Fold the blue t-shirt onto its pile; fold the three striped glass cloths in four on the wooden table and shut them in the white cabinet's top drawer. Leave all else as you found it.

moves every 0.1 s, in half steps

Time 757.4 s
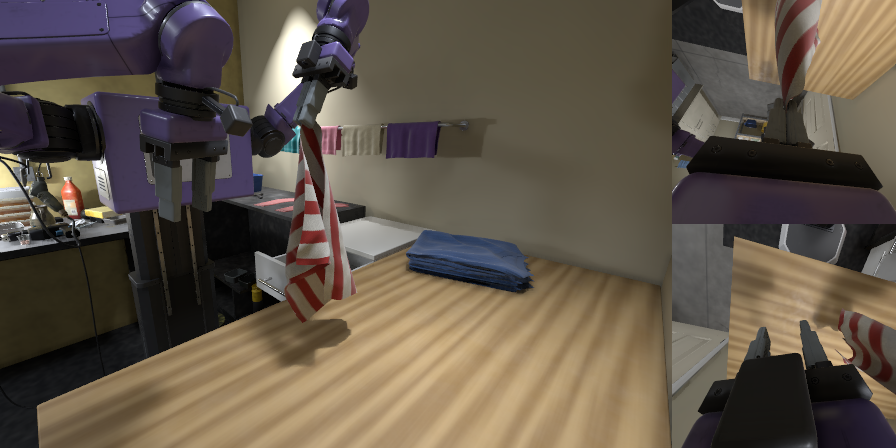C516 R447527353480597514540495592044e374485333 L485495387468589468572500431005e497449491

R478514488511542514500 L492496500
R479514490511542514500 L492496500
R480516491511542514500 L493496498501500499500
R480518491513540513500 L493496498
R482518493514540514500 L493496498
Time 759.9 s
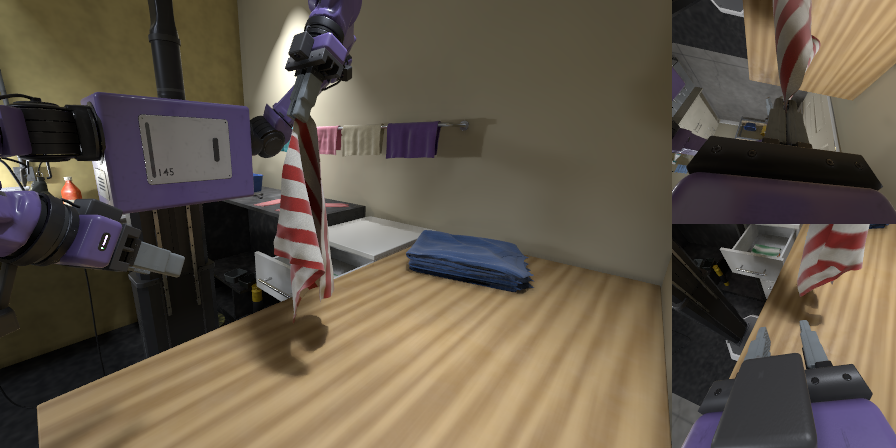C516 R440545348532556576594492467044e341500332 L483493386471591470572500431005e495447488

R499518504524538493500
R499518504524538493500
R500518503523540495500
R500518506523538495500
R500516506520534495500
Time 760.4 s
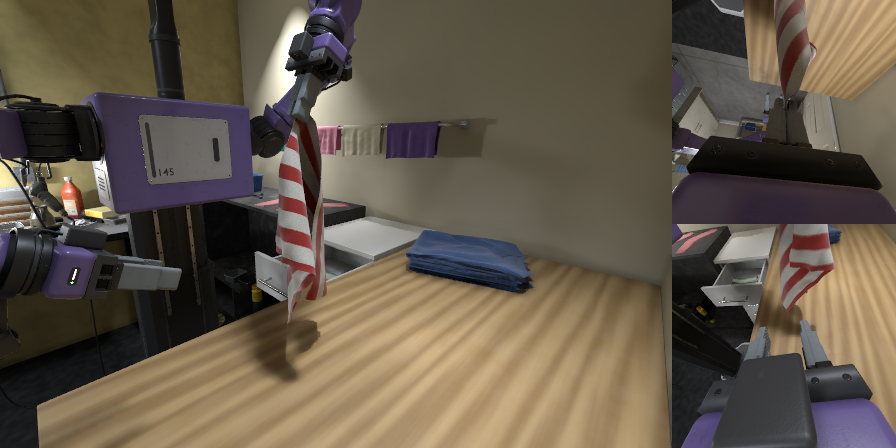C516 R440549349557540572579497438044e331503335 L483493386471591470572500431005e495447488

R499512504517528495500
R499510501510518496500
R499504501506510497500
hold
hold
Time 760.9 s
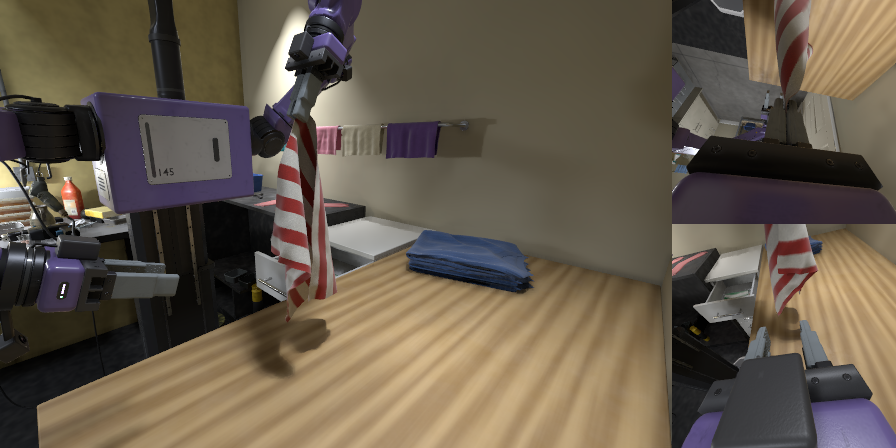C516 R440550349566534567572500430044e327504337 L483493386471591470572500431005e495447488

hold
hold
R500500503
R500500506
hold
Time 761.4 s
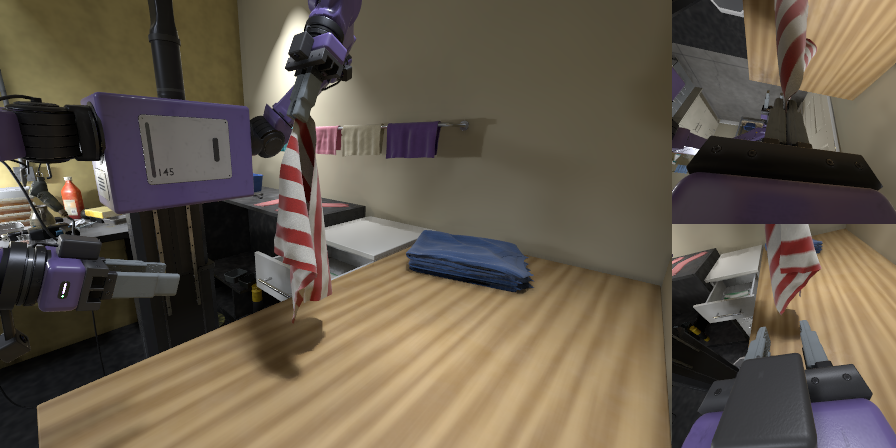C516 R440550349566534567572500430044e327504337 L483493386471591470572500431005e495447488

hold
hold
R499500501
hold
hold
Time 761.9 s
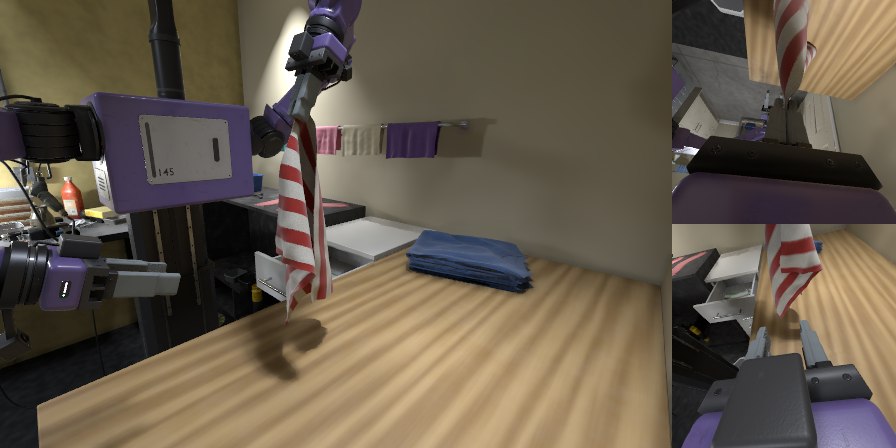C516 R440550349566534567572500430044e327504337 L483493386471591470572500431005e495447488

hold
hold
hold
hold
hold
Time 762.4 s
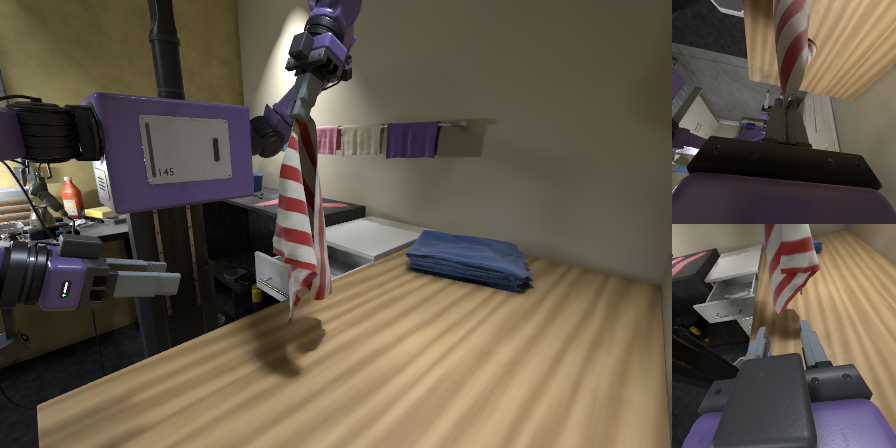C516 R441550349566534567572500430044e327504337 L483493386471591470572500431005e495447488

hold
hold
hold
hold
hold
